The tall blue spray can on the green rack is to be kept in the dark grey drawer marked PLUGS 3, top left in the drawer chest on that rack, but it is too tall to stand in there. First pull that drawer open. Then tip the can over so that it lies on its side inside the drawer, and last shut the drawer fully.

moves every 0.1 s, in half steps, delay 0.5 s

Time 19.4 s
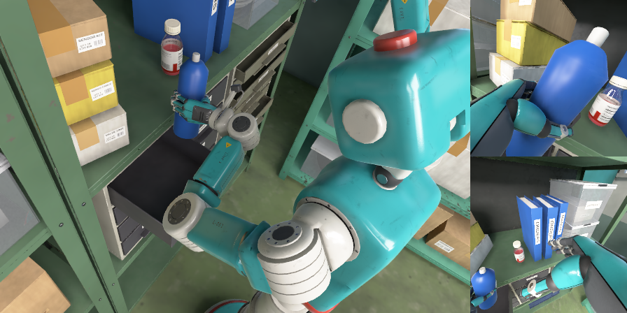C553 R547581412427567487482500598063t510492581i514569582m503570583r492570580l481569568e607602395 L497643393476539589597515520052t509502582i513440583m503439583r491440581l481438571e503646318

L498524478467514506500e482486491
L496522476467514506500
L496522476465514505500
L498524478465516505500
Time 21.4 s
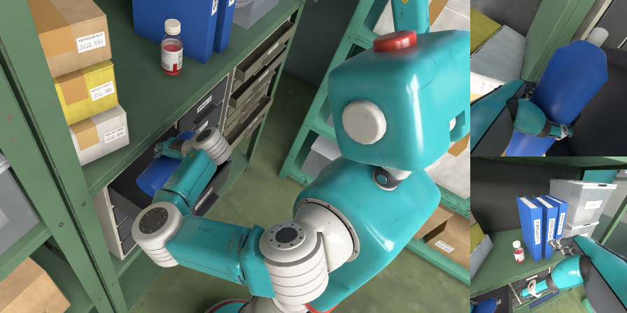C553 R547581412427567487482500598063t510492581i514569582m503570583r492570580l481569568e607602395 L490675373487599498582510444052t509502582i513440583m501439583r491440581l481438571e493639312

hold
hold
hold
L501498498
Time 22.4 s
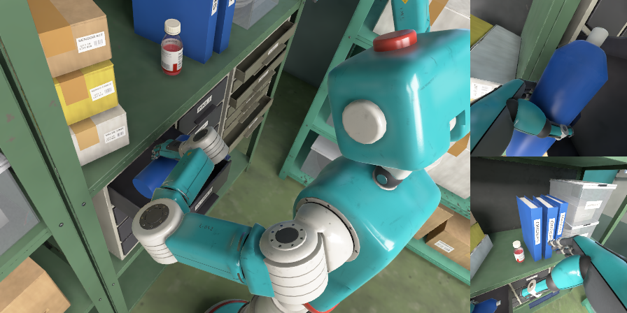C553 R547581412427567487482500598063t510492581i514569582m503570583r492570580l481569568e607602395 L490676373486599495581509442052t509502582i513440583m501439583r491440581l481438571e493639312

L501516496t502446484m501513498l500503501
L501536496500498500500
L501556496
L503570497503498500500
L501576498
L500570497500500500500
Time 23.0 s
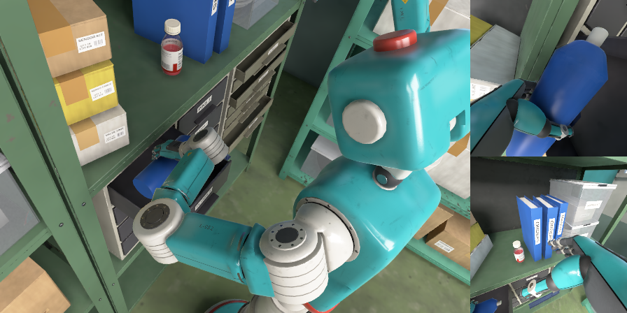C553 R547581412427567487482500598063t510492581i514569582m503570583r492570580l481569568e607602395 L490678373486599495581508442052t509502582i513440583m502439583r491440581l481438571e494640312

L499556494
L501538496
L501524496
L500512497
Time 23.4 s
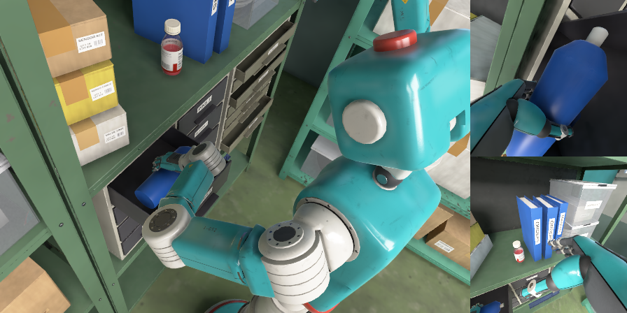C553 R547581412427567487482500598063t510492581i514569582m503570583r492570580l481569568e607602395 L490693373486599496582509444052t509502582i513440583m502439583r491440581l481438571e499645313

hold
hold
hold
Lt500463496i501520499m501509500r500506500l500501501
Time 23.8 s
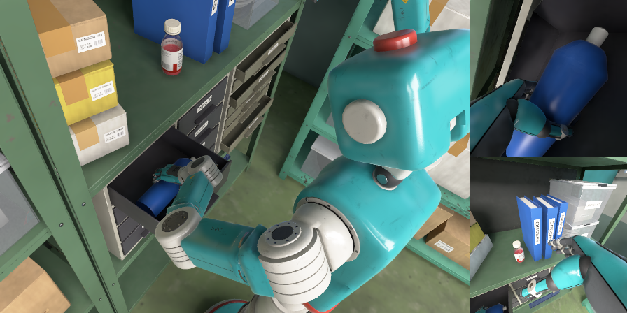C553 R547581412427567487482500598063t510492581i514569582m503570583r492570580l481569568e607602395 L490702373486599495582509443052t509502582i513440583m502439583r491440581l481438571e502649314

Lt499491501i501505500m500502500r500502500l500501500
L501496496t500502500i500499500m500499500r500499500l500499500
L501492496t500503500i499497500m499497500r500497500l500498499
L501482496t499505499i499494500m500492500r500492500l500495498
L501468496t500512495i500481492m500481493r500480493l499484489e484484500
L501444493t501519487i501476485m501477488r501479490l499482486e472476493
L500422484503502500500t500516488i501483488e465472480
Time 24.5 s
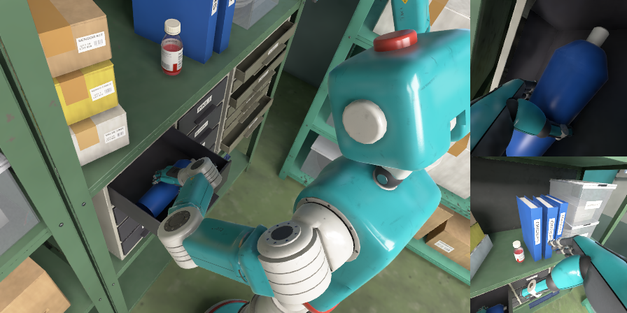C553 R547581412427567487482500598063t510492581i514569582m503570583r492570580l481569568e607602395 L490703373486599495582509443055t509503582i514438583m502438583r491439580l481438571e503649314

L503420464507510501500t500508493i501490492r500492493e460474455
L507428444513516503500t500507494i500496495m500497497r500496496l499497496e457474435
L508442429516520505500
L513456420518524507500i500498497
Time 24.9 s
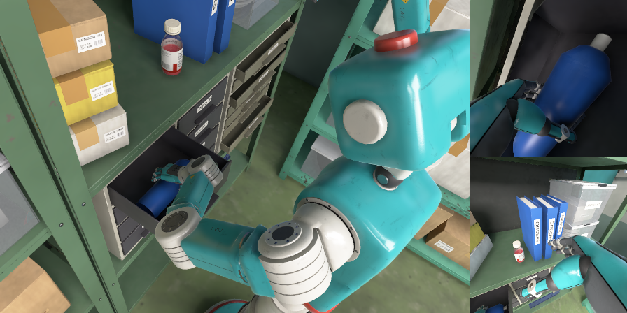C553 R547581412427567487482500598063t510492581i514569582m503570583r492570580l481569568e607602395 L490698373486599495582509443063t509513579i513425580m502425580r491425578l480427565e499646313

L525478412519526505500
L535496405521526506500i501498497
L541510402521526509500i501498497
L544516404521526509500i500498497l500499499
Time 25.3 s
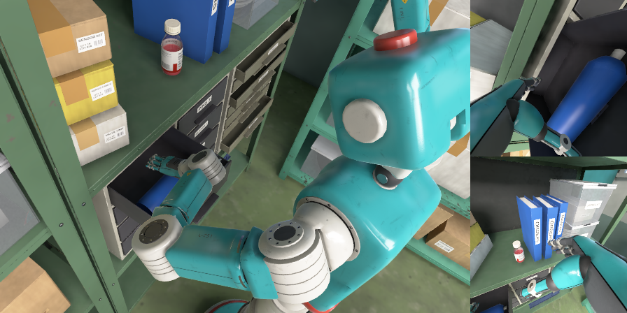C553 R547581412427567487482500598063t510492581i514569582m503570583r492570580l481569568e607602395 L490683365485599503577514438063t510524570i514413572m503412571r492413569l480418556e491641300

L548524412519524508500i500498497
L550532425518524509500i500498497
L553544450515520510500i500499498
L554554477514516508500i500499498e518540509
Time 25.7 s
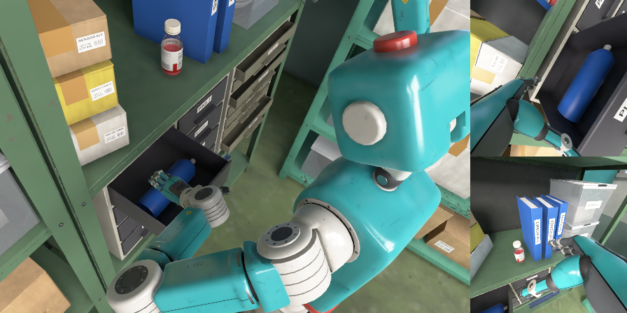C553 R547581411427567487482500598063t510492581i514569582m503570583r492570580l481569568e607602395 L496679347482596520563527428063t510525570i514413572m502412571r492412568l479417555e490636277

L557560512511510509500i500499498
L556564535507506508500i500498497
L546556542505502507500i500498497
L530542539
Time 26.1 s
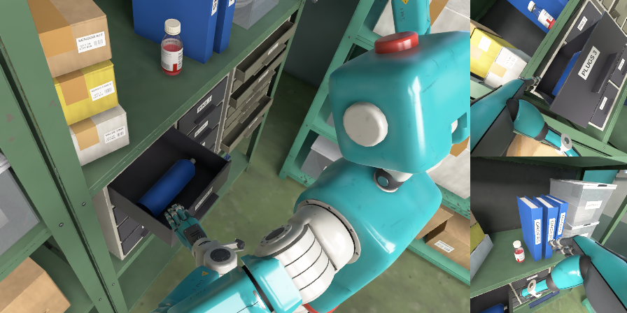C553 R547581411427567487482500598063t510492581i514569582m503570583r492570580l481569568e606602395 L506685330481591536548541422063t510525570i514412571m502412571r492412568l479417554e495635265

L507524529
L491508518502500501500
L488500508
L494500501500500500500
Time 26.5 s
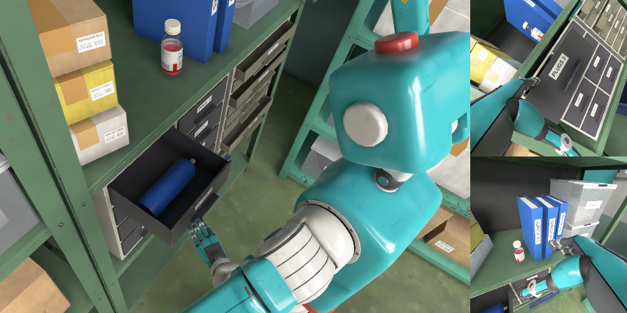C553 R547581412427567487482500598063t510492581i514569582m503570583r492570580l481569568e606602395 L517698334478587544540549422063t510525570i513413572m502412571r492412568l479417554e501649273

hold
hold
hold
hold
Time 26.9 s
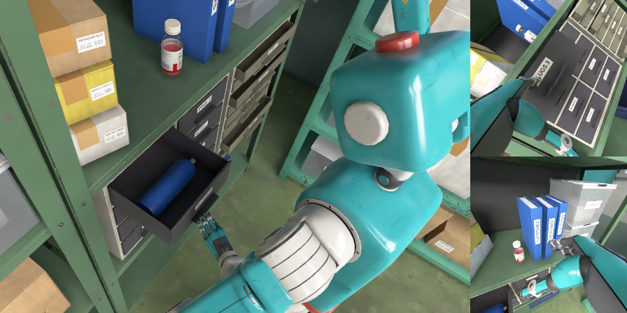C553 R547581412427567487482500598063t510492581i514569582m503570583r492570580l481569568e606602395 L518702340477586545539550423063t510525570i513413572m502412571r492412568l479417554e503652277

hold
hold
hold
hold
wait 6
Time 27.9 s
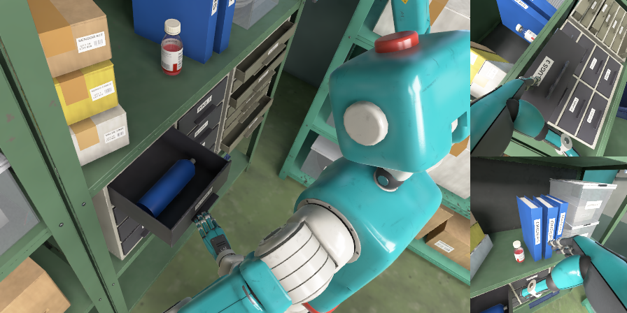C553 R547581412427567487482500598063t510492581i514569582m503570583r492570580l481569568e606602395 L518702340477587545540550423063t510525570i513412571m502412571r492412568l479417554e503652277

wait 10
L493500502
L485500509502500501500
L473500517503500503500
L463500524506500502500
L445502533507500503500
L427504546507500503500r495495498
L417504552506498502500r494493497e482492535
L415506555506498502500r493492496
L415506555509498502500m498498500r492491496
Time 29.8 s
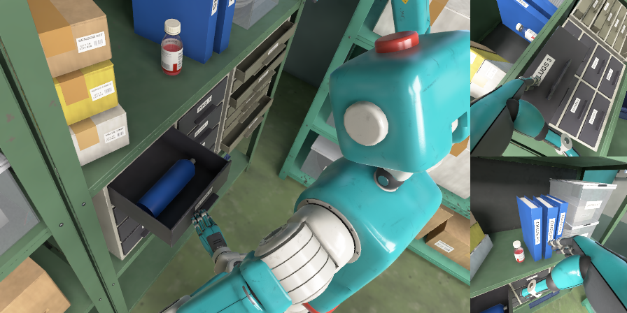C553 R547581411427567487482500598063t510492581i514569582m503570583r492570580l481569568e606602395 L514702342476586546539552424063t510525570i513412571m503412571r496416570l479417554e502652278

L419504553509500502500i500500499m497499500r491490495
L423502551507500503500i500500499m497499500r490490494
L427502546506498502500i501499498r490489493
L437502539504498501500i501498497r489488492
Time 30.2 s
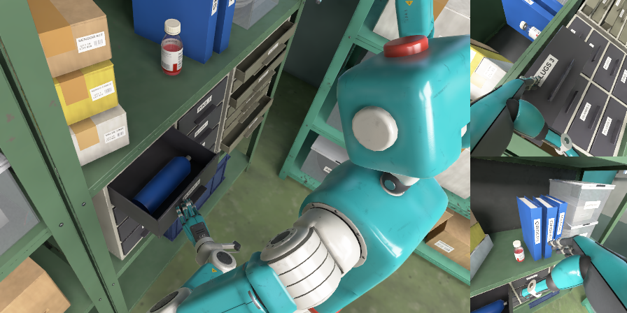C553 R548581411427567487482500598063t510492581i514569582m503570583r492570580l481569568e606602395 L501703350473582551537558427063t510525570i513412571m504413571r497417571l480417554e499651285

L448500533i500498497r489488491
L459500526m499500500r488488490
L465500521i500499498m500501500r489487489
L472498516i500499498r489487488
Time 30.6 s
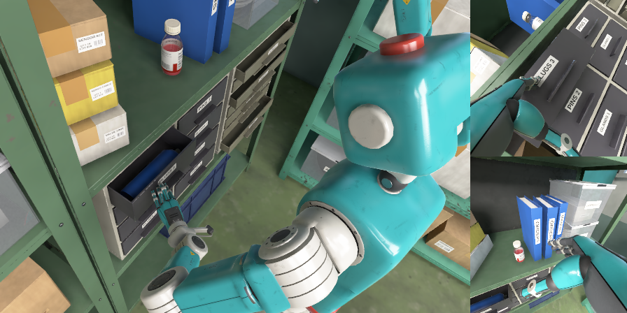C553 R548581411427567487482500598063t510492581i514569582m503570583r492570580l481569568e606602395 L487704361471577556534563431063t510525570i513413572m503412571r496417571l479417554e499651293

L474498513i501498498r488486488
Lr488486487
Lr487486487
Li500498497r487485486
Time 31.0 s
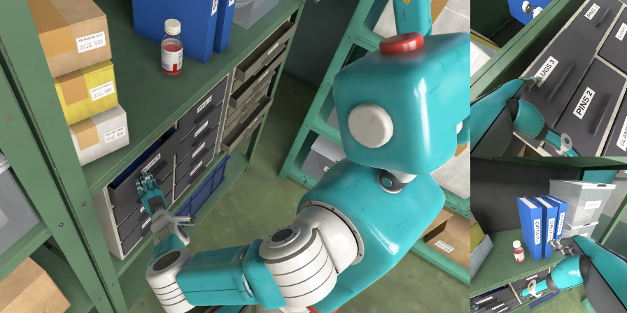C553 R548581411427567487482500598063t510492581i514569582m503570583r492570580l481569568e606602395 L478704366470576558534565432063t510525570i513413572m502411571r495416571l479417554e500651299

Li500498497r486485485
Li500498497r486485484
Li500498497r485484484
Li500498497r485484483
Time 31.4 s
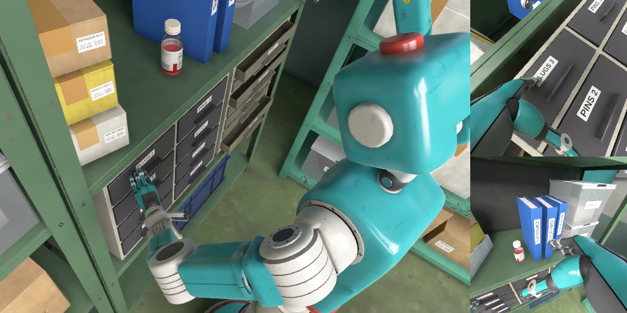C553 R548581411427567487482500598063t510492581i514569582m503570583r492570580l481569568e606602395 L475704368470576557534565432063t510525570i514413572m503412571r495415571l479417554e500651301

L489496504i500498497r484484483
Li500499498r484485482
Li500499498r483484482
Li500499498r483484481
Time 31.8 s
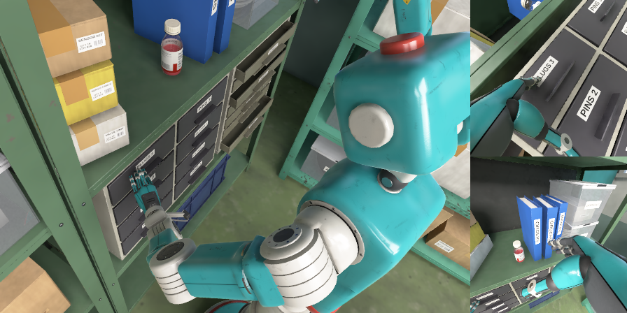C553 R548581411427567487482500598063t510492581i514569582m503570583r492570580l481569568e606602395 L475704368470576557534565432063t510525570i514413572m503412571r495415570l479417554e500651301

Li500498497
Li500498497r482486482
hold
Lr481486482
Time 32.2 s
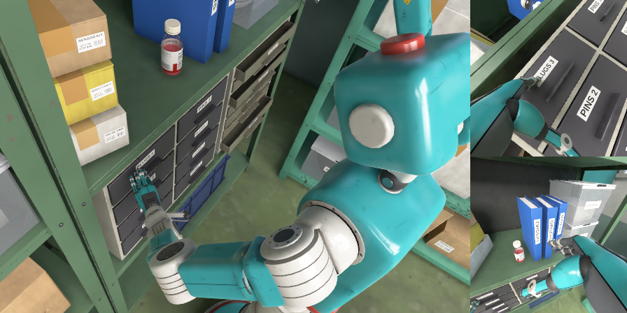C553 R548581411427567487482500598063t510492581i514569582m503570583r492570580l481569568e606602395 L475704368470576557534565432063t510525570i514413572m503412571r495414569l479417554e500651301

hold
Lr480487483
hold
hold
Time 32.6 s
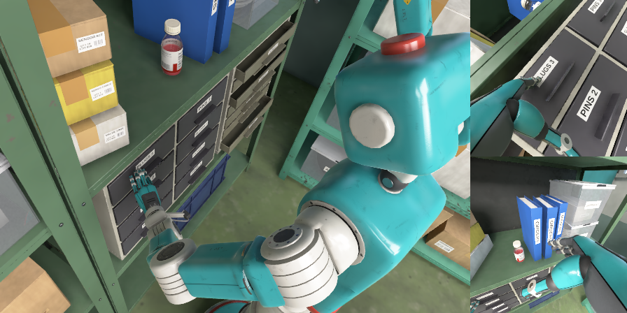C553 R548581411427567487482500598063t510492581i514569582m503570583r492570580l481569568e606602395 L476704368470576558534565432063t510525570i514413572m503412571r495412568l479417554e500651301

Lr479488484
hold
hold
Lr478489484
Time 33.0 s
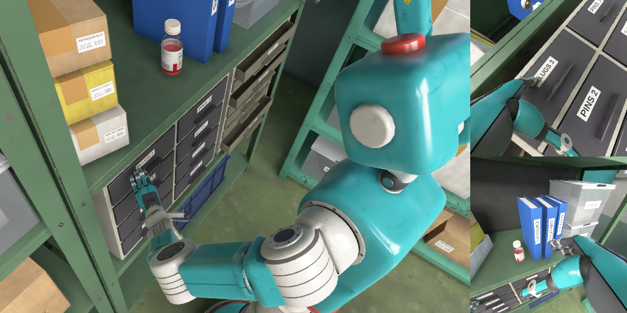C553 R548581411427567487482500598063t510492581i514569582m503570583r492570580l481569568e606602395 L476704368470576558533565432063t510525570i514412571m503412571r494412567l479417554e500651301

hold
Lr478489485
Li500499498
L490498502i500499498
L495498496i500499498
L504498485r478490486
L521498468i501498497r480494489
L539498452i501498497r485499493
L557500436i500498497r507505507e492494442
L566498427i500498497r515506510
L564498431i500498498r515508512
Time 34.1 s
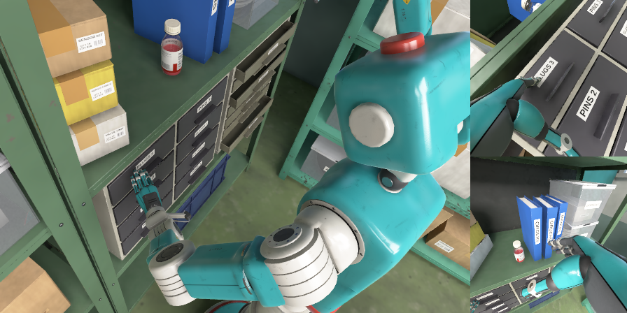C553 R547581412427567487482500598063t510492581i514569582m503570583r492570580l481569568e606602395 L477704367470576558534565432063t510525570i513413572m502412571r485403560l479417554e499651299

L552498445r509506507
L536500462r506505505
L522500476
hold
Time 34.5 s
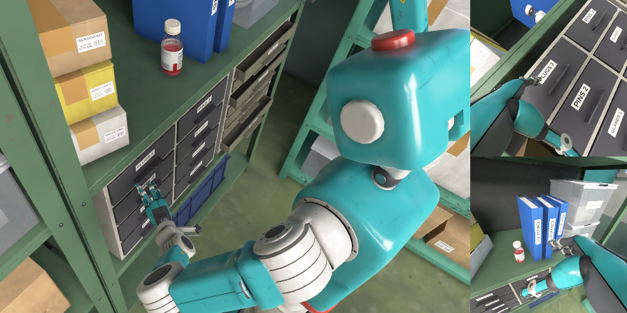C553 R547581411427567487482500598063t510492581i514569582m503570583r492570580l481569568e607602395 L486704355470577557535564432063t510525570i514413572m502412571r480404560l479417555e498650287

L504498495r501501501
hold
hold
hold
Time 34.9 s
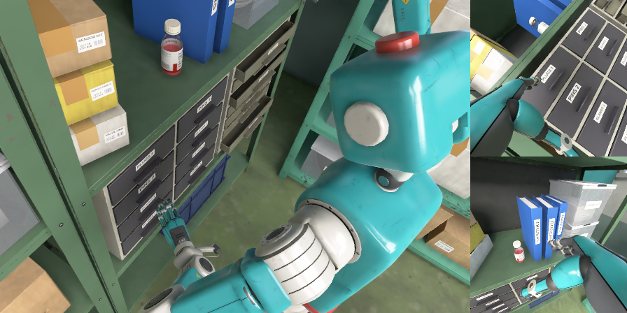C553 R547581412427567487482500598063t510492581i514569582m503570583r492570580l481569568e606602395 L495704346470577557535564432063t510525570i514413572m502412571r491411567l479417554e499650281

hold
hold
hold
hold
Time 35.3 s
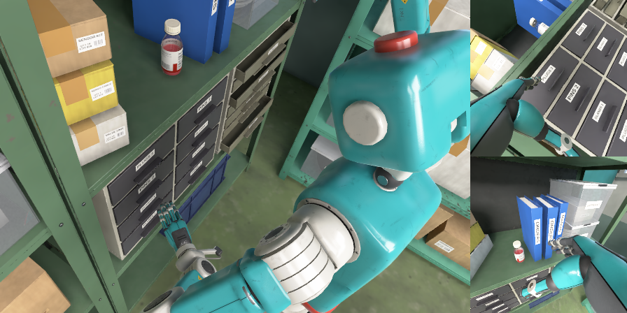C553 R547581412427567487482500598063t510492581i514569582m503570583r492570580l481569568e607602395 L495704346470577557535564432063t510525570i514413572m502412571r492412568l479417554e499650280

hold
hold
hold
hold
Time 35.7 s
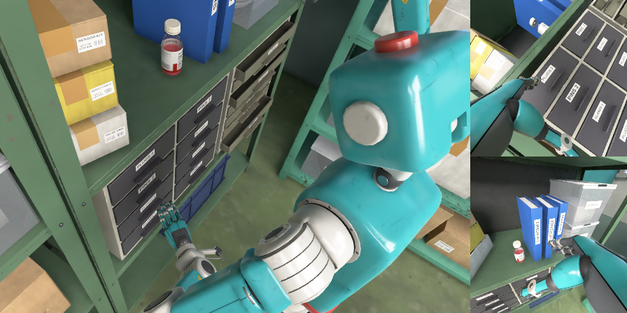C553 R547581412427567487482500598063t510492581i514569582m503570583r492570580l481569568e606602395 L495704346470577557535564432063t510525570i514413572m502412571r492412568l479417554e499650280

done
